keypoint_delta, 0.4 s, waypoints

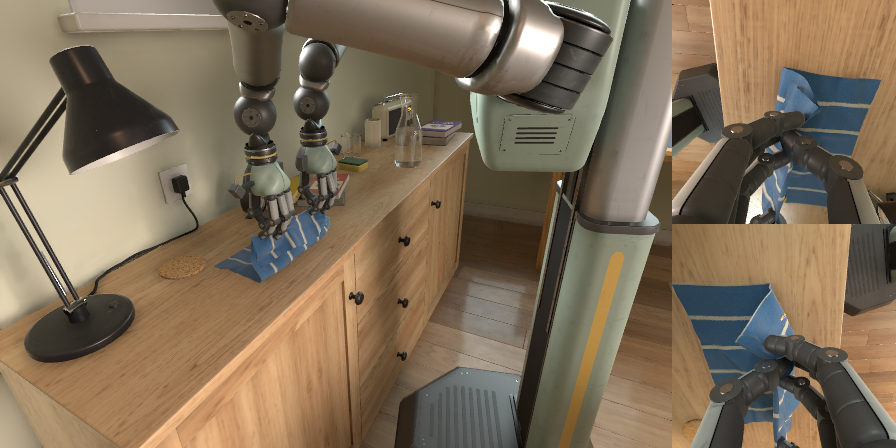R -63 354 854, -2 100 0, 86 2 -51, 0, tips 0 -3 144, 23 -8 140, 0 15 148, -23 -2 145. L -151 351 726, 1 100 -1, -86 1 51, 0, tips 0 6 143, 23 9 140, 0 -9 148, -23 2 144. Base. Camera 667, -2 43 90, 100 6 0

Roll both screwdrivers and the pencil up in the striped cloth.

R468535526503500499496500503t500521486i500499500m500482493r500491495 L465546523498500500498500500t500480487i500500500m500520491r500506496 B500500500
